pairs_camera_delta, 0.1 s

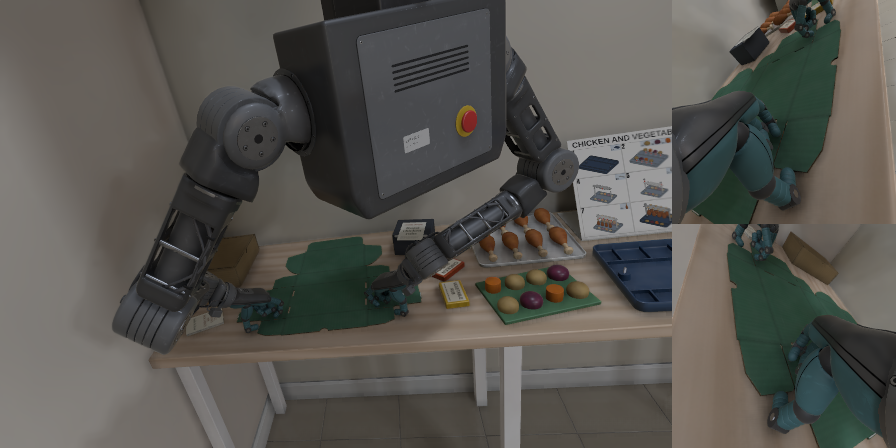R 133 229 1068, 10 86 49, -79 -24 56, 28, tips 15 17 107, 16 76 107, 6 44 74, -10 40 66. L -187 273 1111, 28 84 47, -82 46 -34, 29, tips 15 -16 107, 16 -76 108, 6 -44 74, -10 -40 66. Base. Camera 680, -18 -89 -42

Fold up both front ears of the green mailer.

R: position x=-2 y=+1 z=+1 rotation rx=+0.1 ry=+0.0 rz=+0.4 grip=-1 thumb thumb_x=+2 thumb_y=+1 thumb_z=+0 index index_x=+0 index_y=+0 index_z=+0 middle middle_x=+0 middle_y=+0 middle_z=-1 ring ring_x=+0 ring_y=+0 ring_z=+0 | L: position x=+3 y=+1 z=-1 rotation rx=-0.1 ry=+0.2 rz=-0.3 grip=-1 thumb thumb_x=+2 thumb_y=-1 thumb_z=+0 index index_x=+0 index_y=+0 index_z=-1 middle middle_x=+0 middle_y=+0 middle_z=+0 ring ring_x=+0 ring_y=+0 ring_z=+0 | base forward=+0 left=+0 turn_left=+0.0
